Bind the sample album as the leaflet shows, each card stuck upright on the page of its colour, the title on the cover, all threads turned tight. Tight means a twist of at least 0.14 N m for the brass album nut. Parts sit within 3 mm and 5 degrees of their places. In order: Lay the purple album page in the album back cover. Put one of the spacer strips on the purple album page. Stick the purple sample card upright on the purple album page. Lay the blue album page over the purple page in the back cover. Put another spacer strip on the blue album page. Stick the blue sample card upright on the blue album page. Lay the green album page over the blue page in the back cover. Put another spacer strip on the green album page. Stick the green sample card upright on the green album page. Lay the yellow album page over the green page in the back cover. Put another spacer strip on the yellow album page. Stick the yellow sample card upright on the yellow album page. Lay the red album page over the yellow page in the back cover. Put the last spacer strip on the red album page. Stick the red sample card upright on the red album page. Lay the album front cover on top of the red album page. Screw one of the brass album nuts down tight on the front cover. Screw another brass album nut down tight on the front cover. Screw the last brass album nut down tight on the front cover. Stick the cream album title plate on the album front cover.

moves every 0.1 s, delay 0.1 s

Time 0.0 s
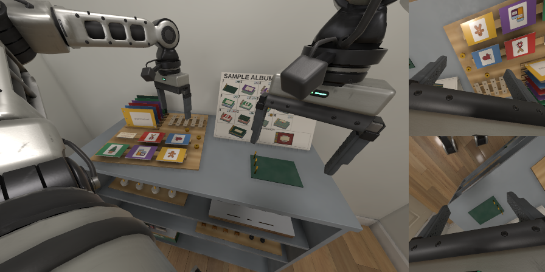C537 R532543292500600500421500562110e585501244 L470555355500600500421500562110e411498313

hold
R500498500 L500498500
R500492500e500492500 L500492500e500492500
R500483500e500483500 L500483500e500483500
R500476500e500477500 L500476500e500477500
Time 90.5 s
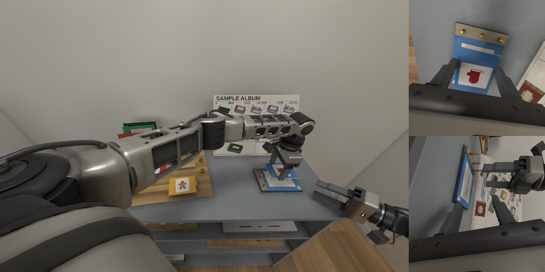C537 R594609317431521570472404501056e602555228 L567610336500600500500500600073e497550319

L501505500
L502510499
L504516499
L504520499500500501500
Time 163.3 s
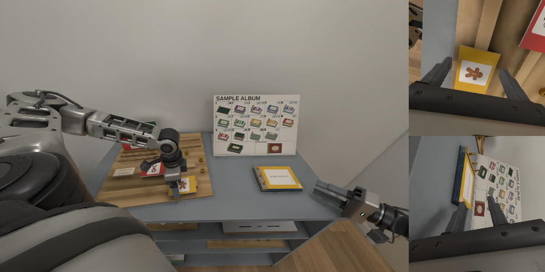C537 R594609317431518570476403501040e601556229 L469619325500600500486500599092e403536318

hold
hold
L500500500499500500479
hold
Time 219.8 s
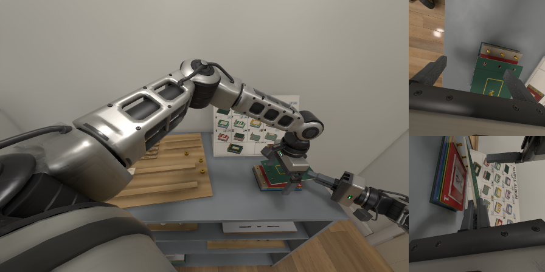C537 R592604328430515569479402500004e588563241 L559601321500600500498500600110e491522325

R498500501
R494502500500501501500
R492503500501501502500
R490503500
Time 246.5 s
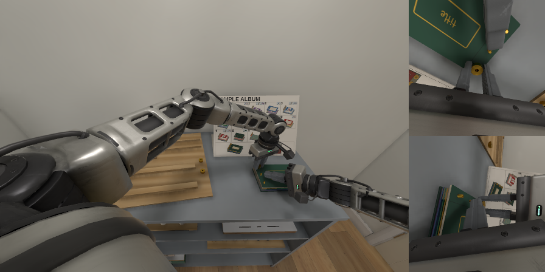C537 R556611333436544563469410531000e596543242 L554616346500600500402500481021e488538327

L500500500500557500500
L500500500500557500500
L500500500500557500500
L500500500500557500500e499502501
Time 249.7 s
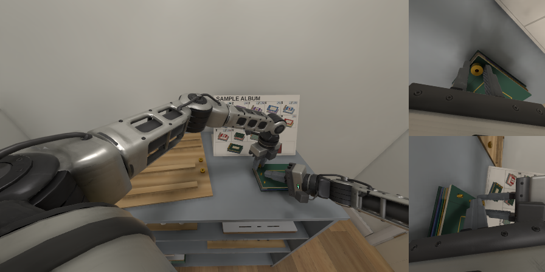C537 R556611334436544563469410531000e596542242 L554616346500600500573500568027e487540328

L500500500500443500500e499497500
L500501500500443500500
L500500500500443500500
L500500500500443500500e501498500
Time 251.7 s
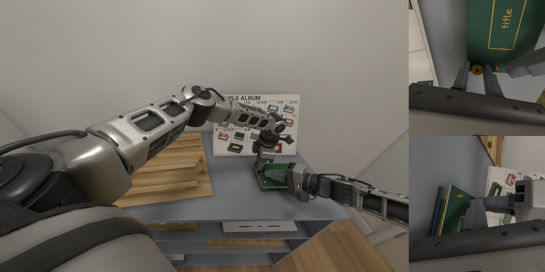C537 R556610333436544563469410531000e596542242 L554616346500600500493500400027e489535327

hold
hold
hold
L500500500500512500492
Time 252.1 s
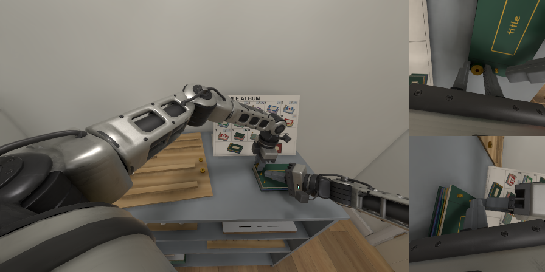C537 R556611333436544563469410531000e596542242 L554616346500600500498500400027e490535327

L500500500500525500500
L500500500500540500500
L500500500500550500496
L500500500500556500500e499500500
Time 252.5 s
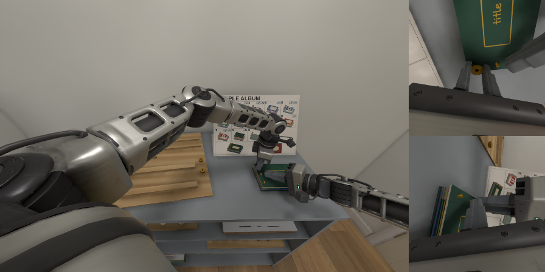C537 R556611333436544563469410531000e596542242 L554616346500600500440500420021e489537327

L500500500500557500500
L500500500500557500500
L500500500500557500500
L500500500500557500500
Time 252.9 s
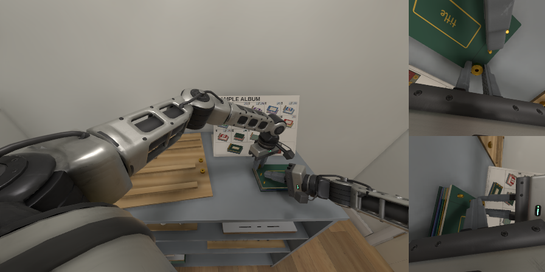C537 R556611333436544563469410531000e596543242 L554617346500600500402500480021e488538327

L500500500500557500500e500502501
L500500500500557500500
L500500500500557500500e498499500
L500500500500557500500
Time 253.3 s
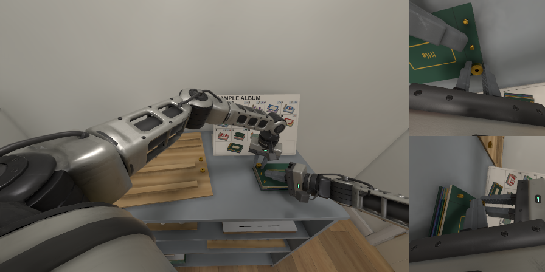C537 R556611334436544563469410531000e596542242 L554616346501600500426500567021e488538328

L500500500500557500500
L500500499500557500500
L500500499500557500500e500502501
L500500500500557500500
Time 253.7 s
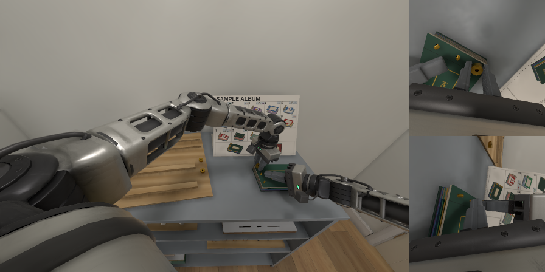C537 R556611334436544563469410531000e596542242 L554616346501600500489500599021e487539328

L500500500500557500500e501501500
L500500500500557500500
L500500500500557500500
L500500500500557500500e501502500
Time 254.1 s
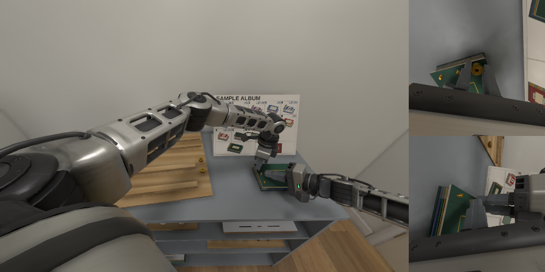C537 R556610333436544563469410531000e596542242 L554616346501600500573500568021e487540328

L500500500500557500500
L500500500500558500500e501501500
L500500500500558500500
L500500500500557500500e501499499
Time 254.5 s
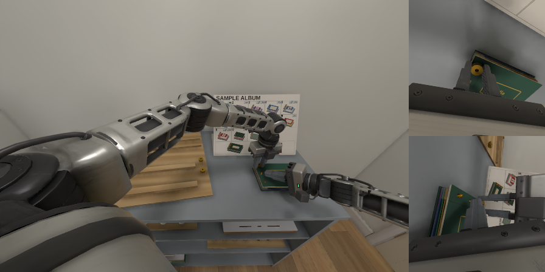C537 R556610333436544563469410531000e596542242 L554615346500600499600500501021e487540328

L500501500500557500500
L500501500500557500500
L500501500500555500500
L500501500500545500500
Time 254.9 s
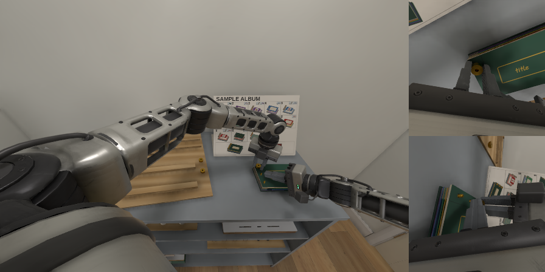C537 R556611333436544563469410531000e596543242 L554617346500600500569500428021e487542328

L500500500500531500510e499497500
L500500500500507500505
L500500500500483500500
L500500500500462500500
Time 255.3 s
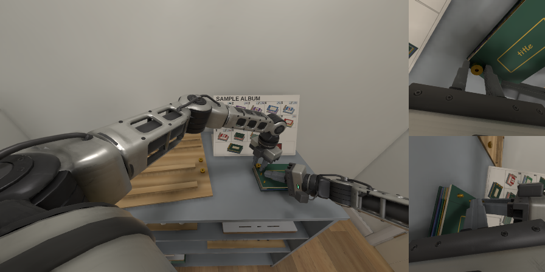C537 R556611334436544563469410531000e596542242 L554616346500600500558500418026e487541328

L500500500500449500500
L500500500500444500500e500496500
L500500500500443500500
L501499500500443500500
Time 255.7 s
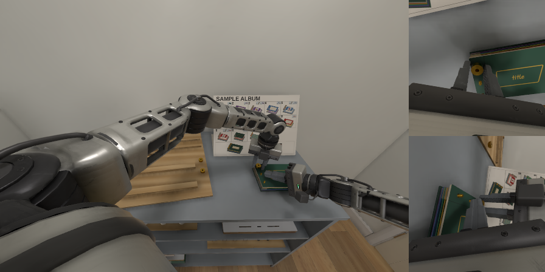C537 R556611334436544563469410531000e596543242 L554617346500600499600500493026e487541328

L500500500500443500500
L500500500500443500500e501499501
L500500500500443501500
L500500500500443500500e500496500
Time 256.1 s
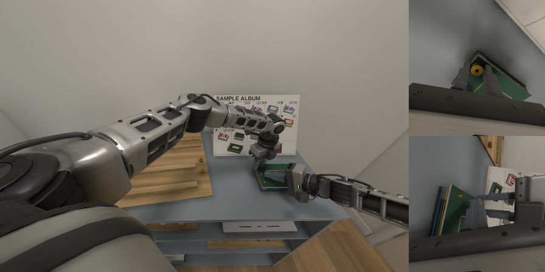C537 R556610333436544563469410531000e596542242 L554616346500600499579500561026e487540328

L500500500500443500500
L500500500500443500500
L500501499500443500500e500497500
L500500500500443500500
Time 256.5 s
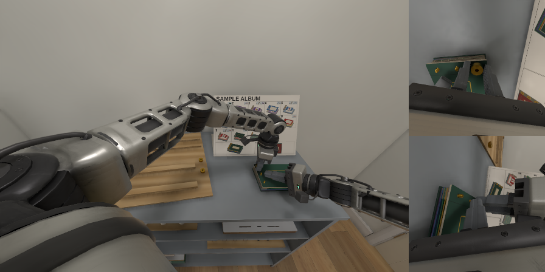C537 R556611333436544563469410531000e596542242 L554617346501600500508500600026e487540328

L500499500500443500500
L500500500500443500500
L500500500500443500500e501497500
L500500501500442500500
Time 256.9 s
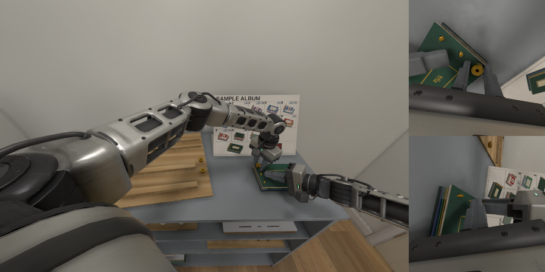C537 R556611333436544563469410531000e596542242 L554616346501600500432500573026e488539328

L500499500500443500500
L500500500500443500500e501495499
L500501500500443500500
L500500500500443500500
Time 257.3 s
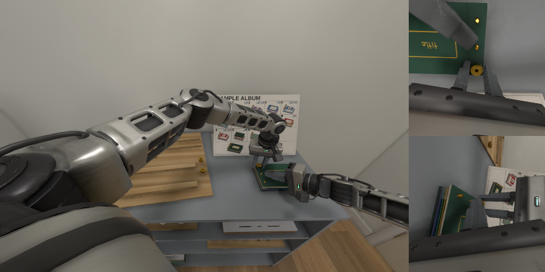C537 R556610334436544563469410531000e596542242 L554616346500600500401500488026e488537327

L500500500500443500500
L500500500500443500500e501496499
L500500500500443500500
L500499500500443500500
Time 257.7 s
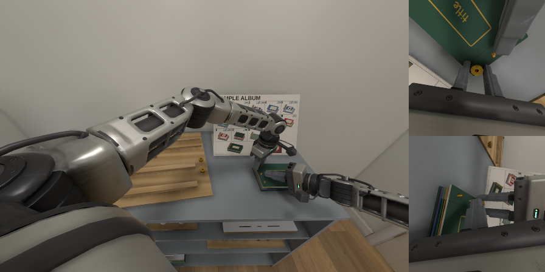C537 R556610334436544563469410531000e596542242 L554616346500600500434500425026e489536327

L500500500500445500500e501496499
L500500500500454500500
L500500500500467500500
L500500500500482500500
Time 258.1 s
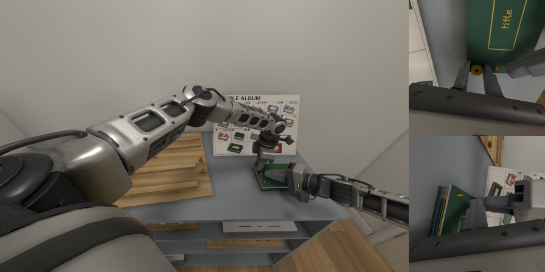C537 R556610334436544563469410531000e596542242 L554616346500600500497500400026e490535327

hold
hold
hold
L500500500500511500492
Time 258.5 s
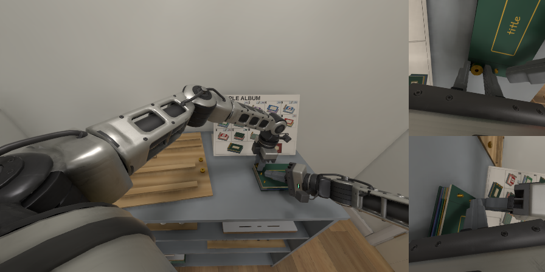C537 R556610334436544563469410531000e596542242 L554616346500600500499500400026e490535327

L500500500500525500500
L500500500500540500500
L500500500500551500500e499500500
L500500500500556500497
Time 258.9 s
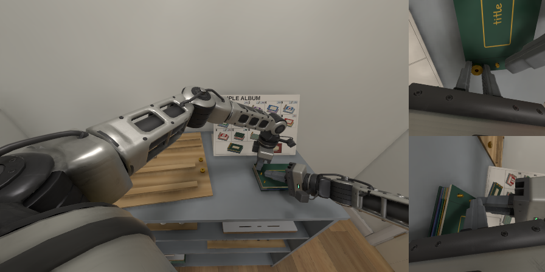C537 R556610333436544563469410531000e596542242 L554616346500600500449500414021e489536327

L500500500500557500500
L500500500500557500500
L500500500500557500500e498502501
L500500500500557500500
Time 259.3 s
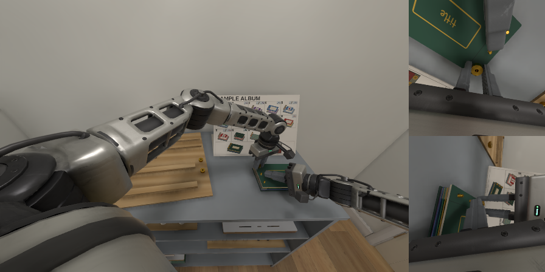C537 R556610334436544563469410531000e596542242 L554616346500600500402500480021e488537327

L500500500500557500500e498499500
L500501500499557500500
L500501500499557500500
L500501499500557500500
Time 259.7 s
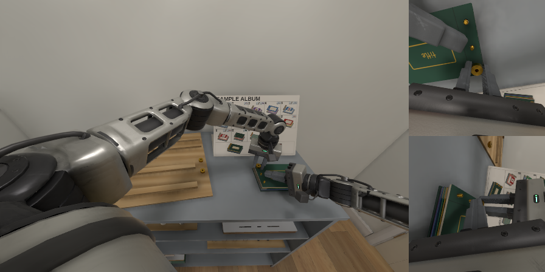C537 R556611334436544563469410531000e596543242 L554617346500600500426500567021e488539328

L500501499500557500500e499499500
L500501499500557500500
L500501499500557500500
L500501499499558500500
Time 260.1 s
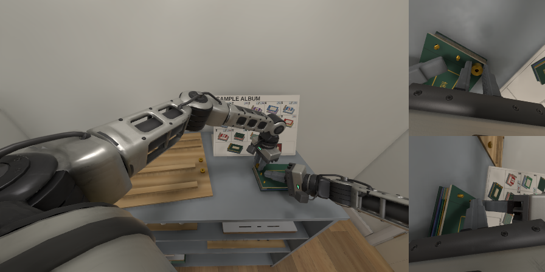C537 R556611334436544563469410531000e596543242 L554617346501600500489500599021e488540328

L500501500499558500500e501503500
L500501500500557500500
L500501500500557500500
L500501500500557500500e500499499
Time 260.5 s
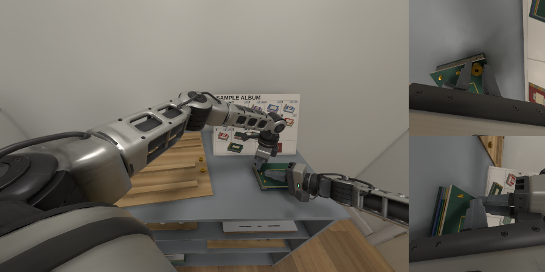C537 R556610333436544563469410531000e596542242 L554616346500600499574500568021e487540328

L500501500500557500500
L500501500500557500500
L500501500500557500500
L500501500500557500500e500501500
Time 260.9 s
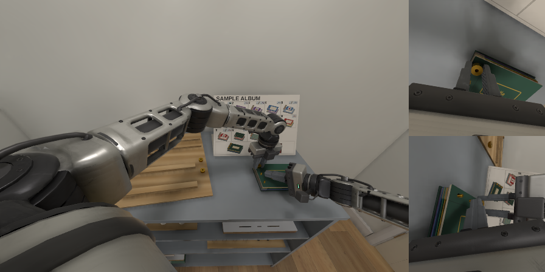C537 R556611334436544563469410531000e596542242 L554616346500600500600500491021e488541328

L500501500500557500500
L500501500500557500500
L500501500499555500500e499500499
L500501500500546500500
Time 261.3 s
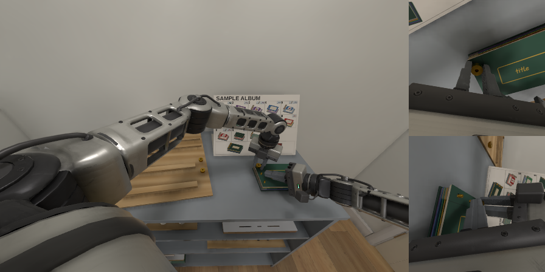C537 R556611334436544563469410531000e596542242 L554617346500600500563500422021e488542327

L499500500500532500506
L499500500500507500500
L500500501500482500500
L501500500500461500500
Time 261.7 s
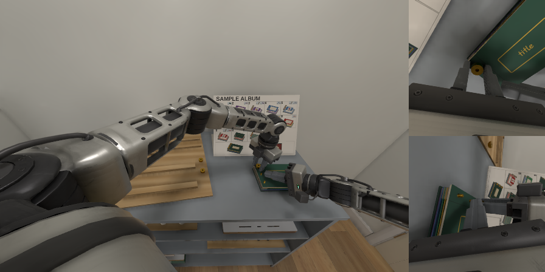C537 R556611333436544563469410531000e596543242 L554617346500600500558500418027e487542327

L500500500500449500500e500496500
L500500500500444500500
L500499500500443500500
L500500500500442500500
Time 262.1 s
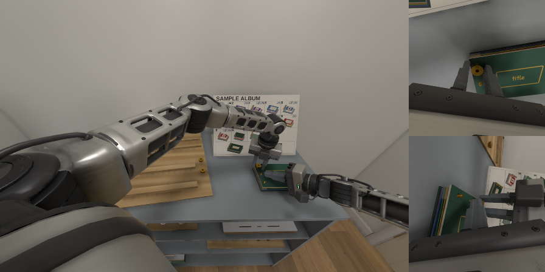C537 R556611334436544563469410531000e596542242 L554617346500600499600500493027e487541328

L500500500500442500500e500499501
L500500500500442500500
L500499500500443500500e500495500
L500500500500443501500
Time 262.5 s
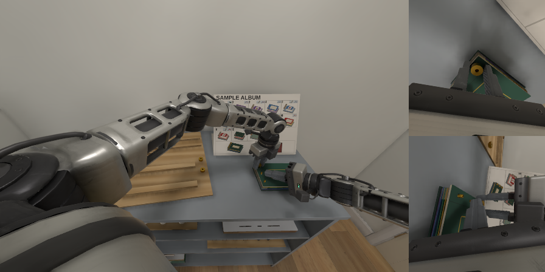C537 R556611334436544563469410531000e596543242 L554616346501600499572500570027e487541328

L500501500500443501500
L500501500500442500500
L500499501500442500500e500497501
L500500500500443500500
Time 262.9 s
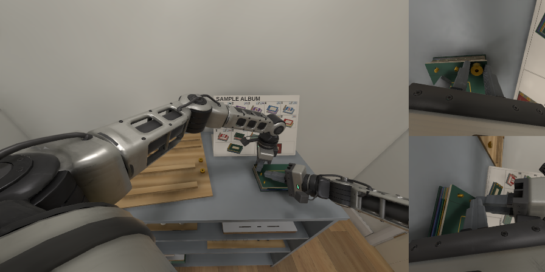C537 R556610334436544563469410531000e596542242 L554616346500600499496501600027e488539328

L501500499500443500500
L500499500500442500500e501496500
L499500500500442500500
L500500500500443500500
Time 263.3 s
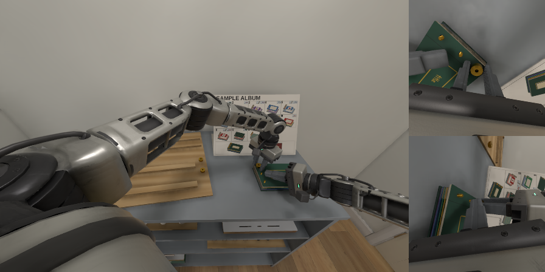C537 R556610334436544563469410531000e596542242 L554616346501600500423501564027e488538328

L500501500500443500500e502499500
L500500500500442500500
L500499500500444500500
R500501500 L500500500500454500500e502495499
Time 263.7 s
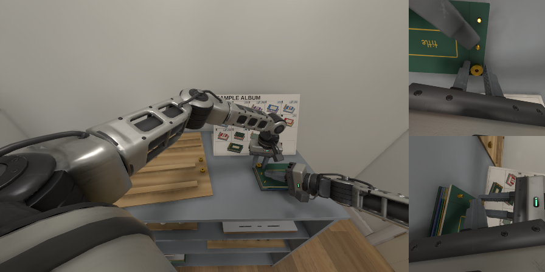C537 R556610334436544563469410531000e596542242 L554616346501600500400501497027e488538328

R500503500 L500500500500469500473
R499506499 L501500500500494500500
R499507498 L500500500500518500500
R499507499 L500500500500540500500
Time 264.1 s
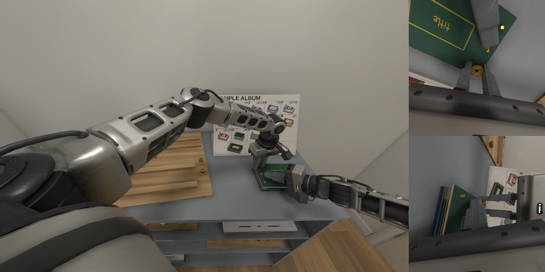C537 R556612333436544563469410531000e596544242 L554616346501600500402501482021e488537327

R500506500 L500500500500553500500
R499505500 L500500500500558500500e499501500
R500505500 L500500500500557500500
R500504500 L500500500500547500500
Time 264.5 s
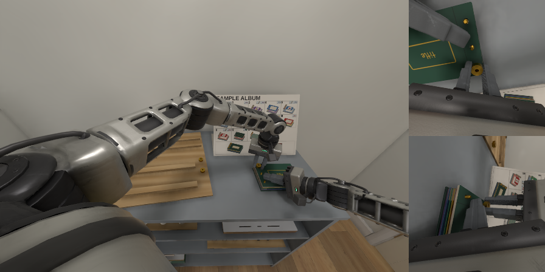C537 R555615333436544563469410531000e595546242 L554616346501600500419501558021e488538328

L500500500500535500500
R500504500 L500500500500519500500
hold
L500500500500501500500
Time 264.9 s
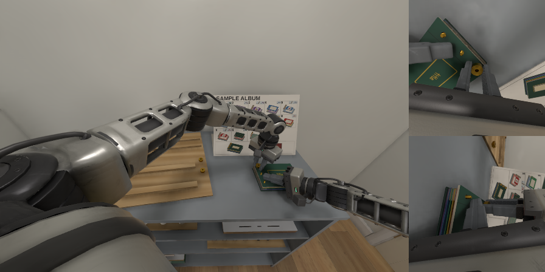C537 R555615333436543563469410530000e595546242 L554617346501600500442500581021e488539328

hold
hold
L500500500500511500500
L500500500500522500500e500498500
L500500500500526500500
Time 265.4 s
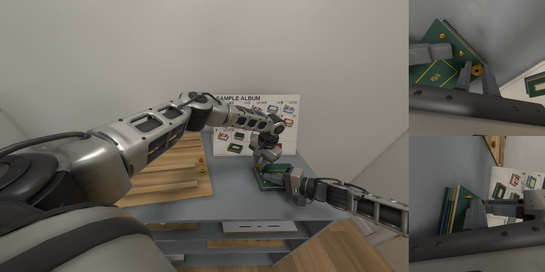C537 R555615333436543563469410530000e595546242 L554616346501600500451500587021e488539328

L500499500500527500500
L500499500500527500500
L500499500500527500500
L500500500500527500500
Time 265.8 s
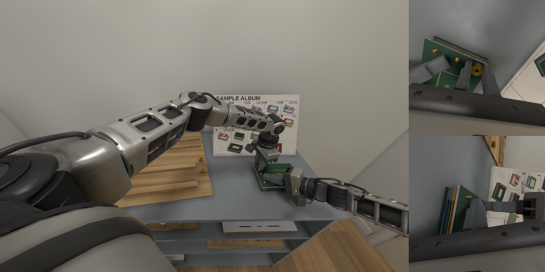C537 R555614333436543563469410530000e595546242 L554616346500600500488500599021e487540328

L500500500500527500500e501498500
L500500500499527500500
L500500500500526500500
L500500500500520500500
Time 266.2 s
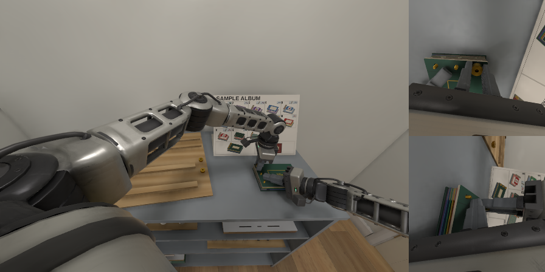C537 R555615333436543563469410530000e595546242 L554617346501600500531500595020e488540328

R501504499 L500500500500513500500
L500500500500510500500
L500500500500510500500
L500500500500510500500
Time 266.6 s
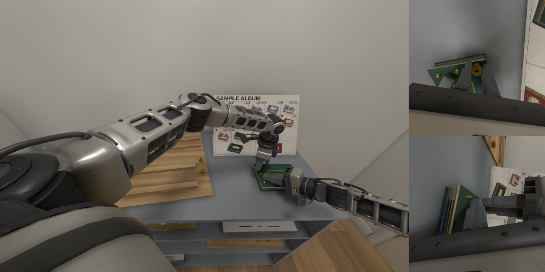C537 R555615333436543563469410530000e595546242 L554617346500600500546500589019e487540328

L500500500500510500500
R500500500500500500500 L500500500500499500500
hold
hold
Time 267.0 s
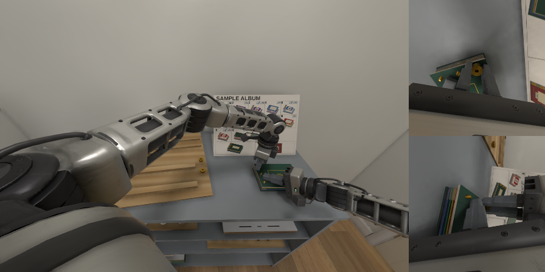C537 R555614333436543563470410530000e595546242 L554616346500600500549500587019e487540328

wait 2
R500501500
R500502500 L500500500500501500500
R500503500 L500500500500508500500
R500504500 L500500500500516500500
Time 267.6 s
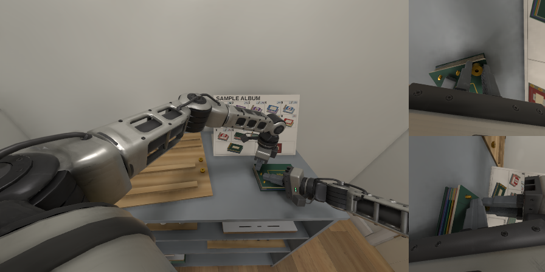C537 R555615333436543563470410530000e595546242 L554617346501600500552500586019e487541328

L500500500500520500500
L500500500500520500500
L500500500500521500500
L500500500500520500500
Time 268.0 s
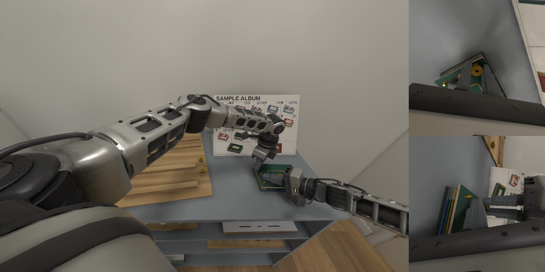C537 R555615333435542563470409530000e595547242 L554617346501600500573500568020e487541328

L500500500500513500500
hold
hold
L500500500500502500510
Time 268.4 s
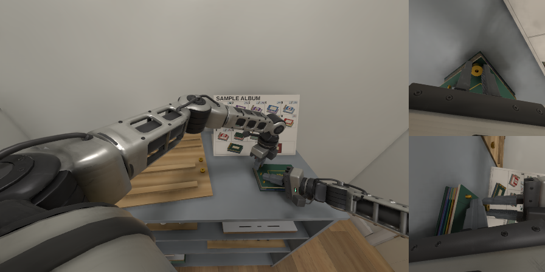C537 R555615333435542563470409530000e595547242 L554617346501600500580500560020e487542328

L500500500500502500509
hold
hold
L500499501
R501503500 L499492501e499492502
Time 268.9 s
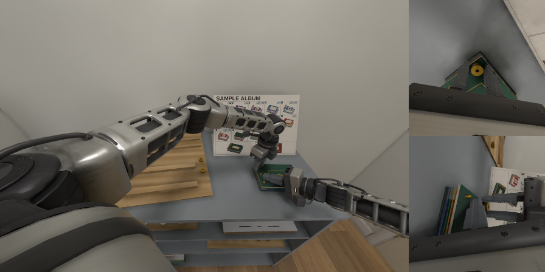C537 R555615333435542563470409530000e595547242 L554616346501600500581500559029e487541328

R501501500 L496484501500500500507
R501496500 L483482504500499500500
R502492500 L467487508
R507490500499500499500 L453493511
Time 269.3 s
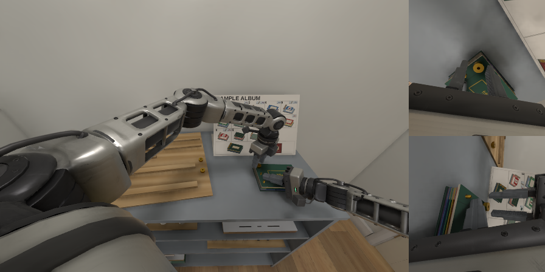C537 R555613333436543563469410530000e596545242 L547610348501600500580499559036e478536332

R515493499e502493500 L446497512499499500500e449490514
R524496499498500498500 L443499513
R530498498498500497500 L443499513500499501500
R532499498498500497500 L442499513
